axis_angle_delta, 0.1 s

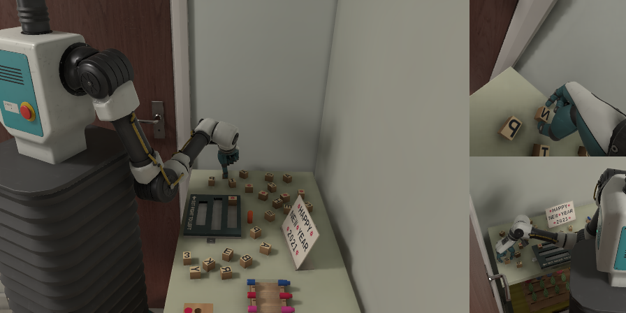R 484 -255 845, 5 -8 -100, 87 48 0, 21, tips 15 22 124, 15 72 126, 6 43 74, -10 40 66, -22 39 60. Base. Camera -671 -852 1583, 80 39 -46, 45 -89 2

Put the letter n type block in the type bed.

position: 0.0 0.0 0.0; gripper: 2.0; thumb: 0.0 0.2 0.1; index: 0.0 -0.3 0.0; middle: 0.0 0.0 0.0; ring: 0.0 0.0 0.0; little: 0.0 0.0 0.0
base: 0.0 0.0 0.0
